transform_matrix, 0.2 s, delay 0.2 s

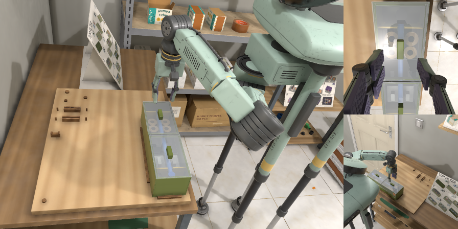R 519 -5 210, 0 0 -100, -100 0 0, 48. Base. Camera 730 754 779, -24 -74 -63, -97 18 16
matrix: -0.005 -1.000 0.003 0.519 -1.000 0.005 -0.004 -0.005 0.004 -0.003 -1.000 0.210; gripper: 0.048
base: 0.000 0.000 0.000

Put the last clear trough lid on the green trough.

matrix: -0.006 -1.000 -0.002 0.519 -1.000 0.006 -0.004 -0.005 0.004 0.002 -1.000 0.245
